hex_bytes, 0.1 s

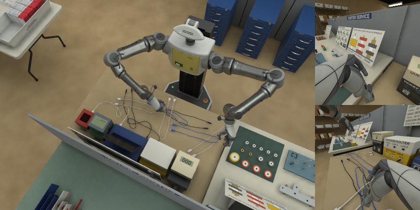R -24 1755 810, 58 79 17, 29 0 -96, 13, tips 16 30 122, 18 72 124, 7 47 80, -11 43 71. L 347 1615 479, -44 85 -29, -55 -1 84, 15, tips 16 -29 122, 18 -73 124, 7 -47 80, -11 -44 71. Base. Camera 1838, -5 90 43, 100 5 0

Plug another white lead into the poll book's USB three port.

8197968678DE8176E1DFF800800800800800800800800800800800800800800800800800800DB4800800800800800800800800800800800800800800800
